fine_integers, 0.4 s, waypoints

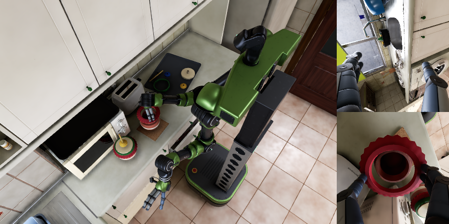R 498 244 1071, 0 0 -100, -88 48 0, 117, tips 0 -67 145, 12 67 146, -12 67 146. L 67 670 1102, -23 91 -33, -24 -39 -89, 126, tips 0 75 145, 12 -74 147, -12 -74 147. Base. Camera -185 769 2382, 37 -39 -84, -77 -63 -5
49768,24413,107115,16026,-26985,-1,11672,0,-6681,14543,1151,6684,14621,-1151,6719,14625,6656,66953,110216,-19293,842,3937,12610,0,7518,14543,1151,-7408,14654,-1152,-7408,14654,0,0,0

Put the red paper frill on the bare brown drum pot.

49624,24597,104059,16042,-26991,1,10219,0,-5191,14815,1152,5337,14900,-1151,5357,14893,6648,66964,110206,-19294,841,3936,12610,0,7519,14543,1151,-7410,14652,-1151,-7410,14652,-16,-9,0
